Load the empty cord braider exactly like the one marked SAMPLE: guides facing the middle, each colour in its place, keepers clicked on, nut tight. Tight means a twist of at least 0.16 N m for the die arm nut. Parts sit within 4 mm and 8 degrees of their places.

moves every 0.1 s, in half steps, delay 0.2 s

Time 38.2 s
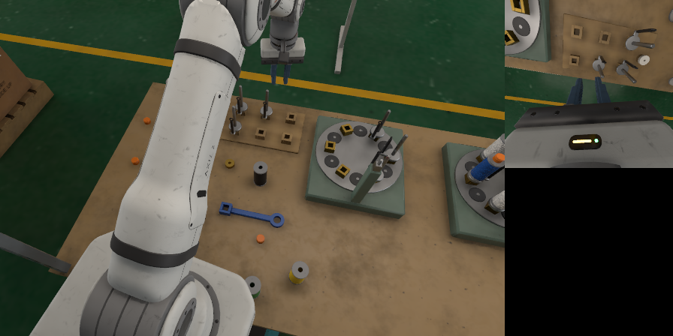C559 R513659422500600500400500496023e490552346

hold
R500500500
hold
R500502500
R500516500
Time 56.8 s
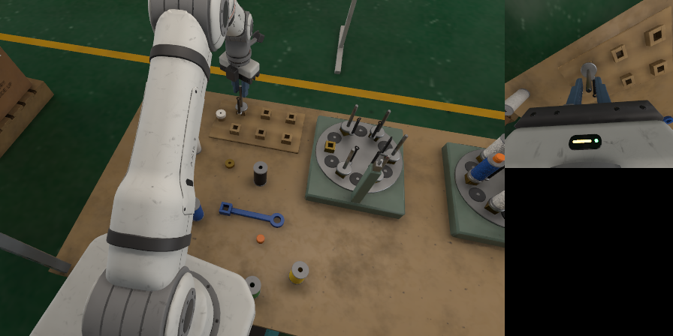C559 R487676428500600500582500443023e477561354

R500498500500500500477
hold
hold
hold
hold
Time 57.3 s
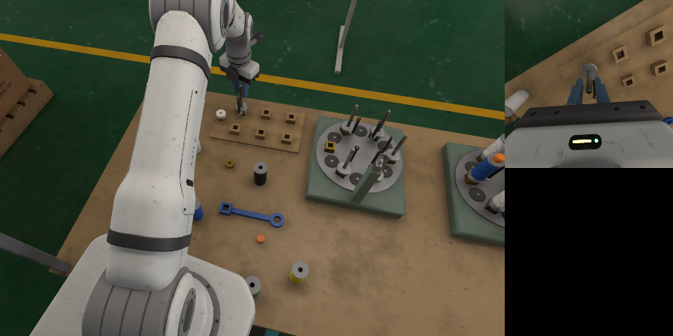C559 R487677428500600500582500443017e477562354

hold
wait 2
R500478497
R500454497
R501426499
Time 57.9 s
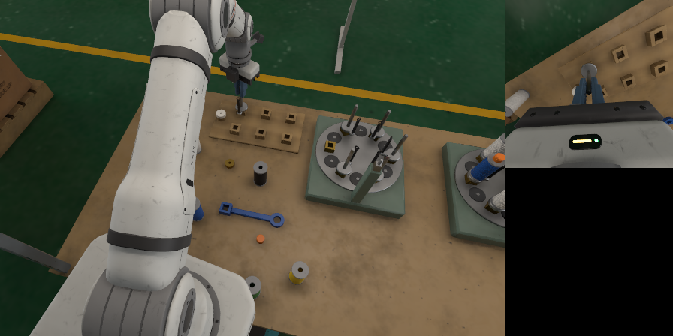C559 R487677428500600500582500443009e477562354

R504412496500498500500
R520426487500486500500
R541454471500472500500
R570480455499456499500
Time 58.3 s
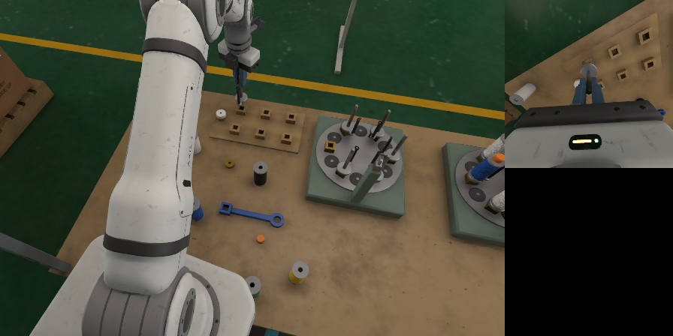C559 R487663428500600500582500443009e477553350

R591494442499440499500
R604498433500432500500
R607498427500428500500
R608498429499426499500
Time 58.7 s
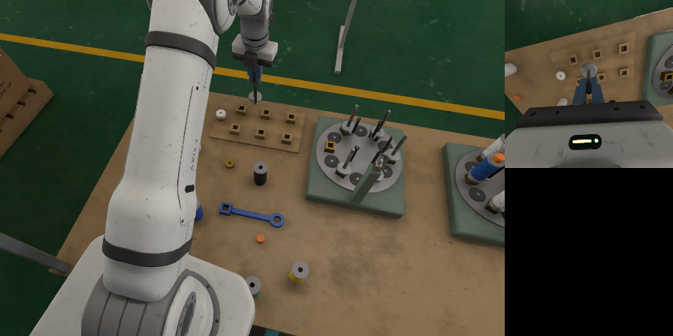C559 R498657421500600500594500465009e483546344

R608500429499426499500
R608500429499426499500
R608498429500428500500
R604498430500430500500
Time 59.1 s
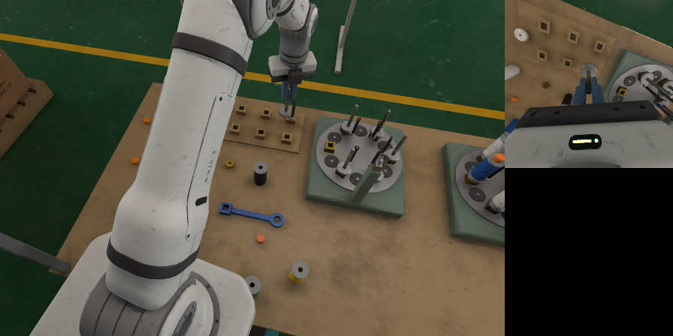C559 R524657404500600500597500525009e495541336

R598500435499432499500
R578506449499446499500
R554512464500462500500
R528516483500480500500
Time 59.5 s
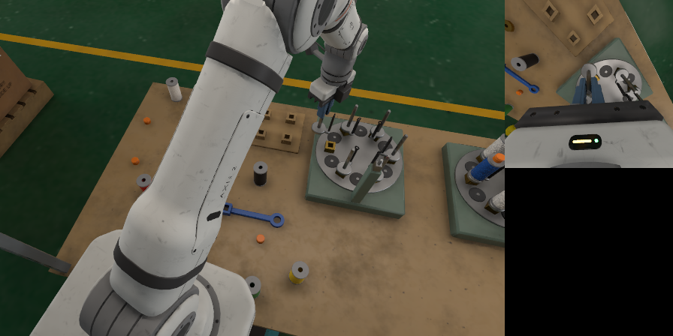C559 R547657389499600500571500570009e507540328

R509516495
R501510499
hold
hold
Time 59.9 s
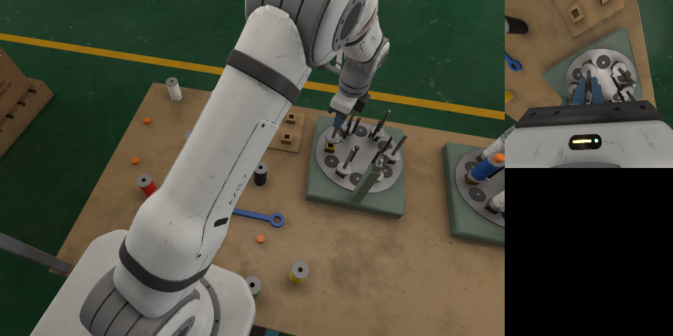C559 R554660384499600500558500582009e512542327

hold
R499502501
R499508501
R500520500
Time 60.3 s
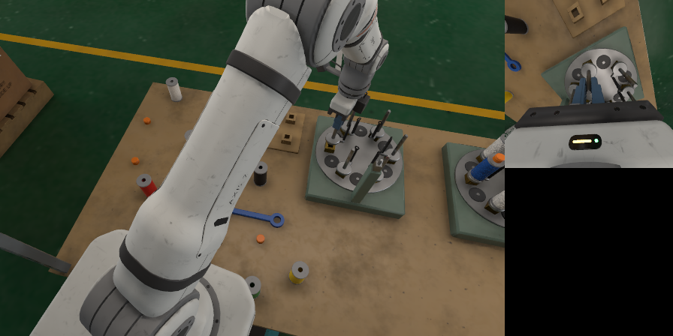C559 R554661384499600500558500582009e512542327

R500528500
R500528500
R499522501501498499500
R499510499
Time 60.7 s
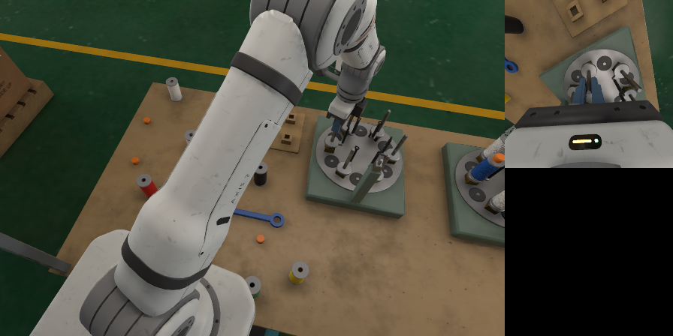C559 R554665384499600500558501582009e513544328

hold
R500500500
hold
R500500500500500500514
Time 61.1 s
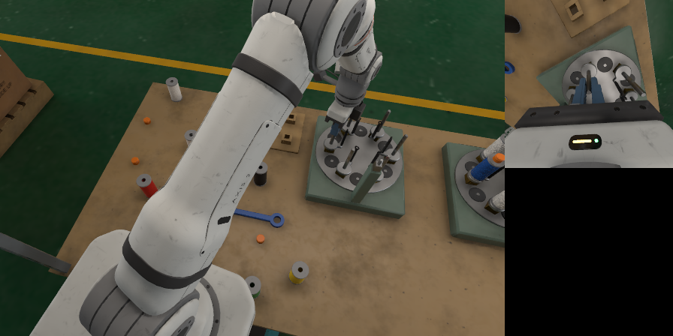C559 R554668384500600500557500582009e513546329

hold
hold
hold
hold
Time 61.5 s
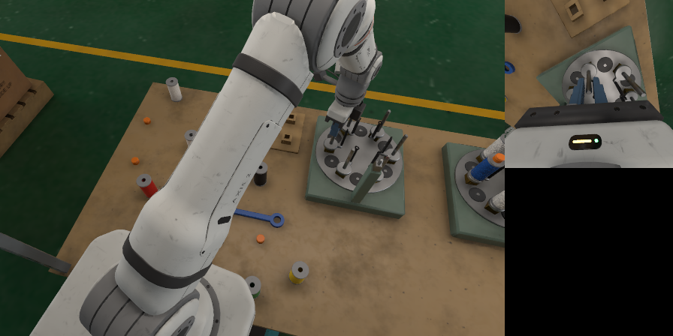C559 R554668384500600500557500582021e513546329

hold
R500478500
R500456500
R497442500
R493444501500502500500
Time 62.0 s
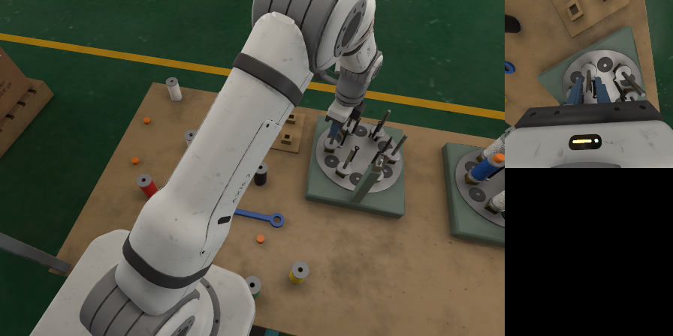C559 R554666384500600500557500582023e513545329

R480462510500504500500
R459486521499508501500
R429500535499512501500
R406500545500516500531
